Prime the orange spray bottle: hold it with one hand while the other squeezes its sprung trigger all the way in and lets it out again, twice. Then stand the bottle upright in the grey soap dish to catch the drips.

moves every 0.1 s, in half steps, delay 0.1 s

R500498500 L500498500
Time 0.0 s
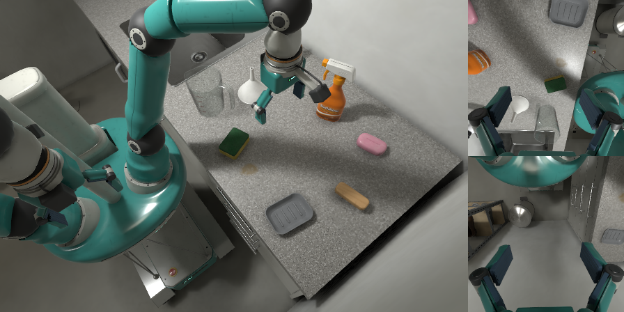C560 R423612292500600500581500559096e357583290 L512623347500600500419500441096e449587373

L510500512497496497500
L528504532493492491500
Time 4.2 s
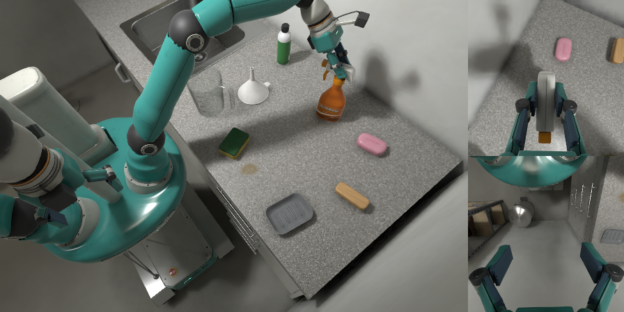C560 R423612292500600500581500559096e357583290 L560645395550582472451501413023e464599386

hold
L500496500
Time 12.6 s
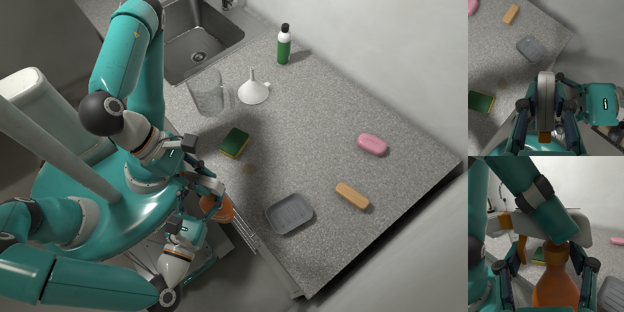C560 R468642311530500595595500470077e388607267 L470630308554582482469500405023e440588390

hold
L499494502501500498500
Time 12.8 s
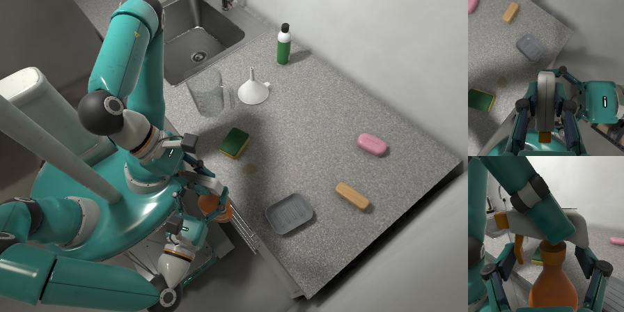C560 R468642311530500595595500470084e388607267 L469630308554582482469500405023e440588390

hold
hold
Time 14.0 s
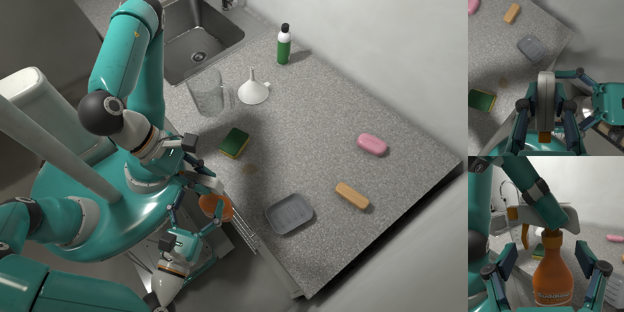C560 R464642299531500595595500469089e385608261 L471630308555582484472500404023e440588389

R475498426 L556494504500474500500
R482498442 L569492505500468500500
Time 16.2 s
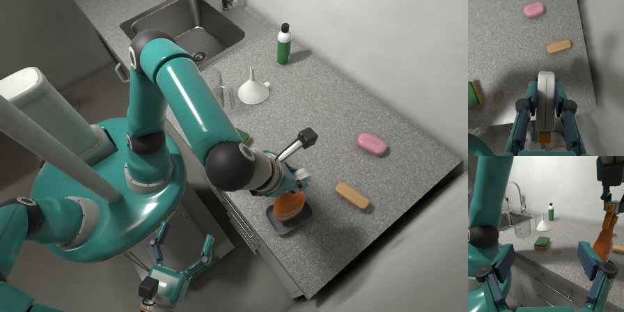C560 R460642286531500595595500469090e382611255 L517635310550583526546501411023e452587357

L497494501
hold
L500502500
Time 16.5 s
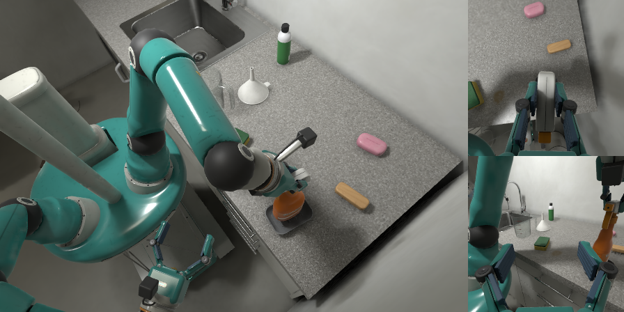C560 R460642286531500595595500469090e382611255 L517635310550582526546501411023e452587357

L501514498
L501522498501502498500
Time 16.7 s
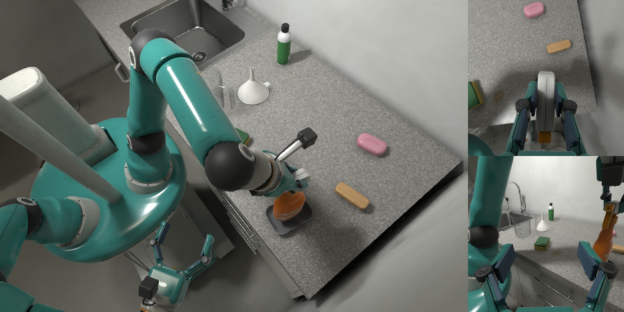C560 R460642286531500595595500469090e382611255 L517636310550583526546501411023e452587357

L498518499
L496512500
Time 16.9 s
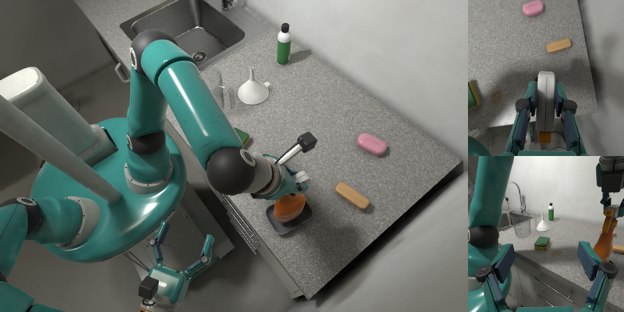C560 R460642286531500595595500469090e382611255 L518639309551582526545500411023e452588357

L497508501
L497504501
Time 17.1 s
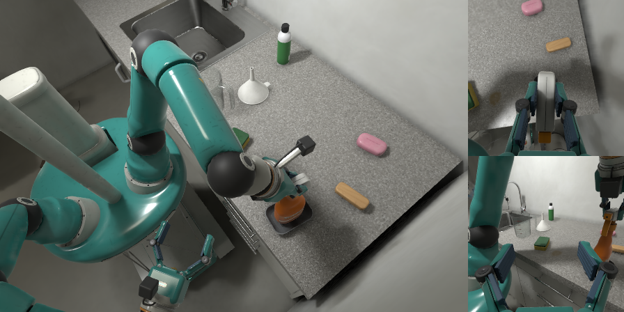C560 R460642286531500595595500469090e382611255 L518642309551582526545500411023e452588357

L497498501
L497496501
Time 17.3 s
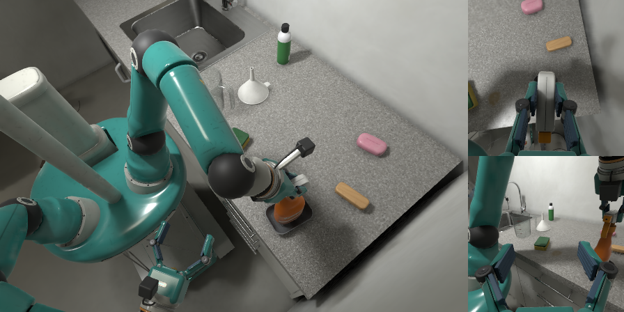C560 R460642286531500595595500469090e382611255 L518642309551582526545500411023e452588357

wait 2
L499498502500500500526
hold
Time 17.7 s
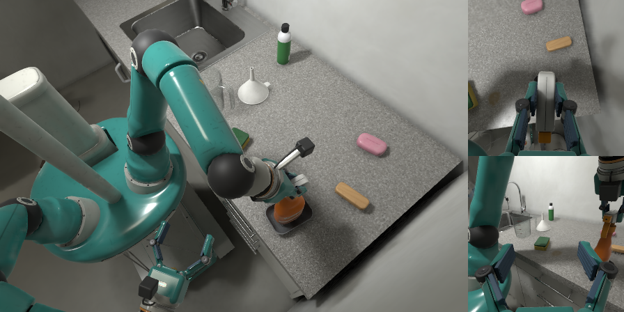C560 R460642286531500595595500469090e382611255 L518642309551582526545500411023e452588357

hold
hold
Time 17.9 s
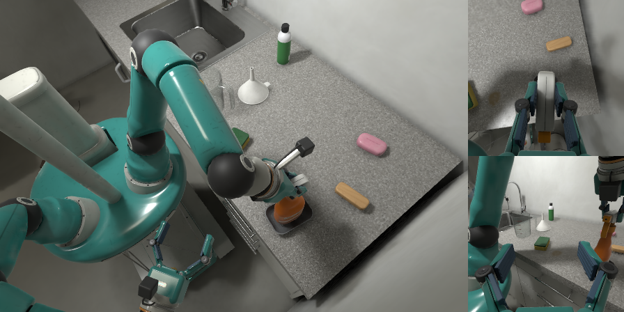C560 R460642286531500595595500469090e382611255 L518642310551582526545500411028e452588357

hold
hold
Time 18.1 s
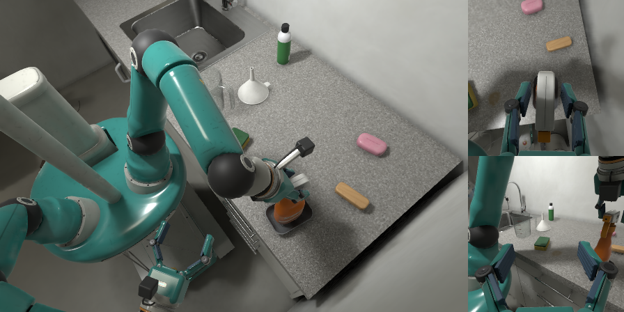C560 R460642286531500595595500469090e382611255 L518642310551582526545500411049e452588357

L493486497500500500530
L483464494
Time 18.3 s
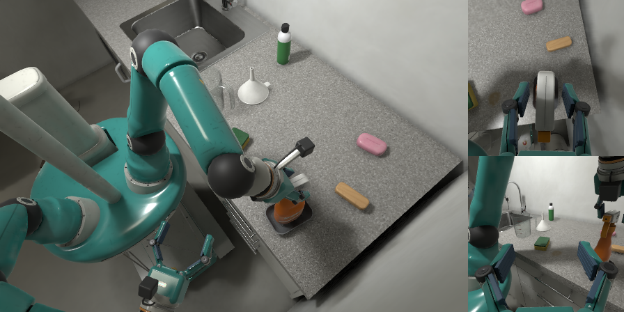C560 R460642286531500595595500469090e382611255 L518642310551582526545500411049e452588357

L475444488
L467430485
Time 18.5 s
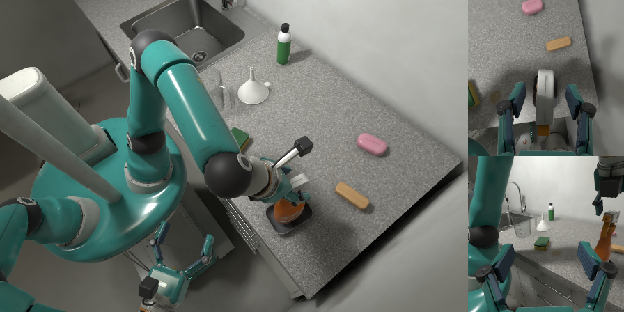C560 R460642286531500595595500469090e382611255 L515637308551582526545500411072e451587356

L465426485
L469428486
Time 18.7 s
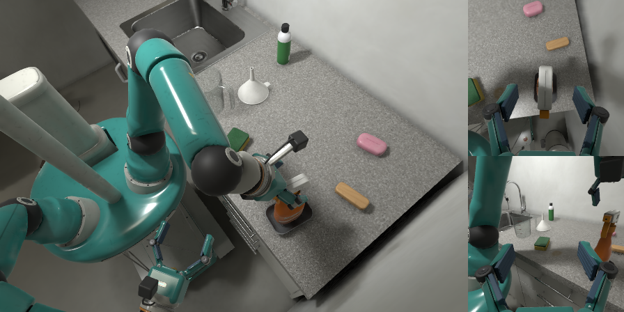C560 R460642286531500595595500469090e382611255 L512631307551582526545500411079e450587356

L473438487
L476448489
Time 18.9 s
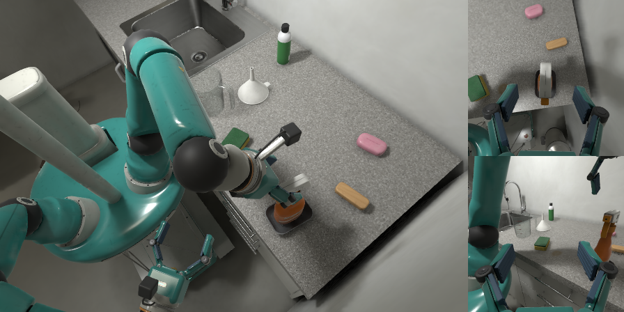C560 R460642286531500595595500469090e382611255 L508622305551582526545500411079e449586354

L484464492
L493482497
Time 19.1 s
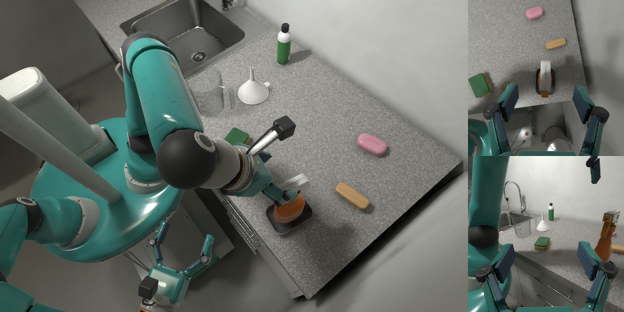C560 R460642286531500595595500469090e382611255 L506617304551582526545500411079e448586352

hold
hold
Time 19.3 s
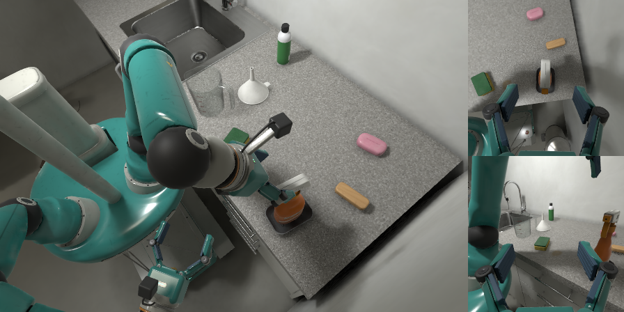C560 R460642286531500595595500469090e382611255 L505616303551582526545500411079e448586352

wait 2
L500498500
L502498501
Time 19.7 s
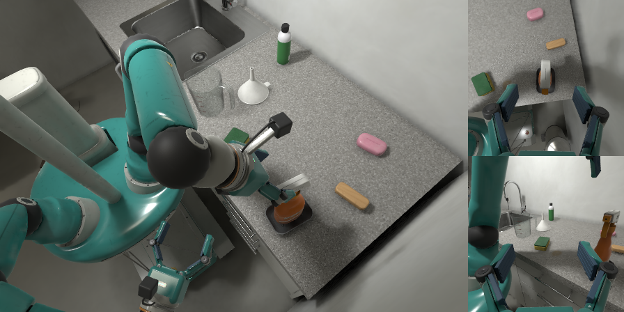C560 R460642286531500595595500469090e382611255 L505616303551582526545500411079e448586352

L502498501
hold
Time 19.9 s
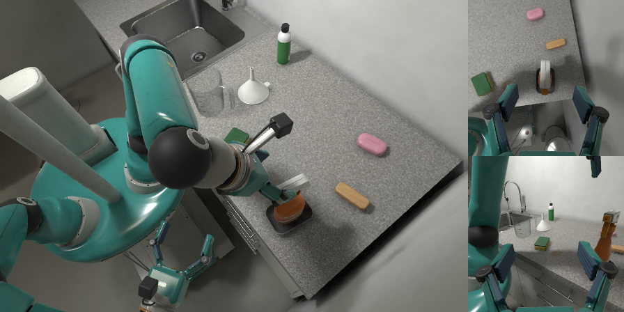C560 R460642286531500595595500469090e382611255 L506616303551582526545500411079e448586352

hold
hold
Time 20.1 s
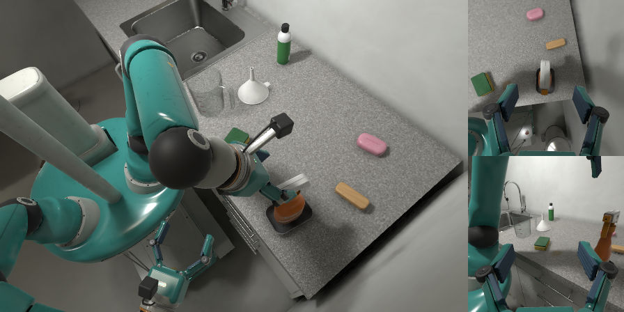C560 R460642286531500595595500469090e382611255 L506616303551582526545500411079e448586352

hold
hold
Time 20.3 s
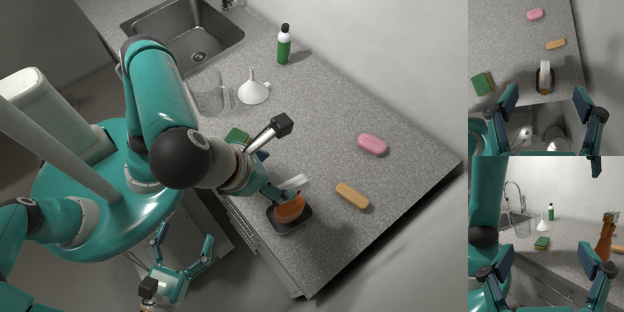C560 R460642286531500595595500469090e382611255 L506616303551582526545500411079e448586352

hold
hold
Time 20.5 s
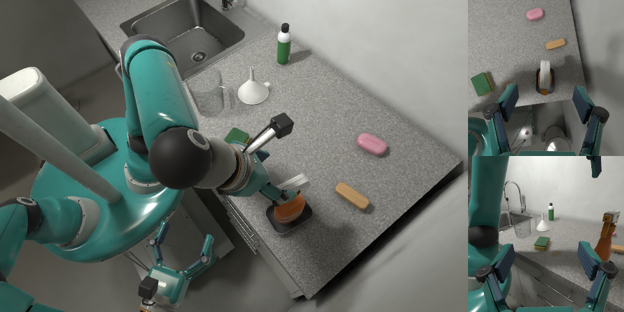C560 R460642286531500595595500469090e382611255 L506616303551582526545500411079e448586352

done
